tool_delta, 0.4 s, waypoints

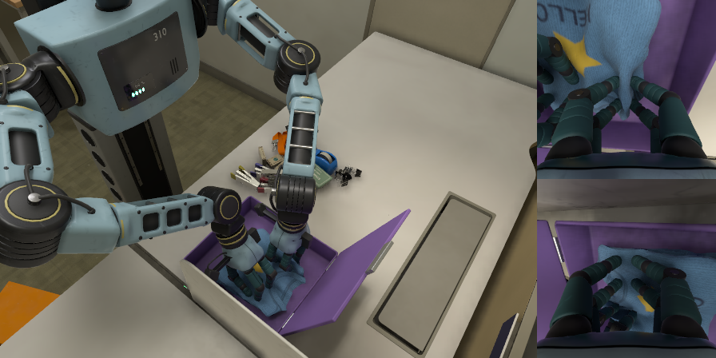R -25 776 347, 32 88 -35, -71 47 52, 12, tips 19 -14 131, 19 14 131, -19 14 131, -19 -14 131. L 40 776 417, -4 100 -5, 62 6 78, 8, tips 19 11 131, 19 -14 132, -19 -12 133, -19 9 132. Base. Camera 1563, 0 77 64, 100 0 0

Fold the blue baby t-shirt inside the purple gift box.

R501502503500501500501t500500500i500501499m500514503r500500500 L500496495512499500492t500469480i500545466m500544464r500458465 B500500500
